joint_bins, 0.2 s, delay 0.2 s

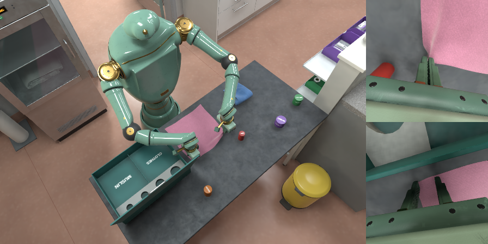R joints 70 19 -76 70 96 -103 -6, 546 -121 15, 0 -1 -100, -100 4 0, 33. L joints 78 22 -88 71 103 -95 -14, 552 131 26, 1 0 -100, -100 5 -1, 2. Torso joints 334. Base. Camera 1036 -439 1398, -43 26 -86, 62 78 -8

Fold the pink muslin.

128 128 128 127 128 129 127 76 128 128 128 128 128 128 128 0 128 128 128 128
